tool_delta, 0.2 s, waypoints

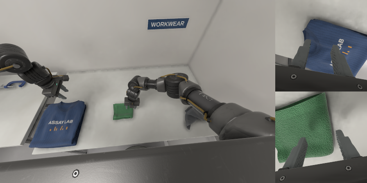R -55 749 363, -13 99 -2, 99 13 4, 57. L -442 509 337, -1 99 14, 9 14 -99, 40. Base. Head -5 55. Camera 1570, 0 82 57, 100 0 0

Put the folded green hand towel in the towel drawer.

R500495515500500500500 L500500499500500500500 B500500500 E501500
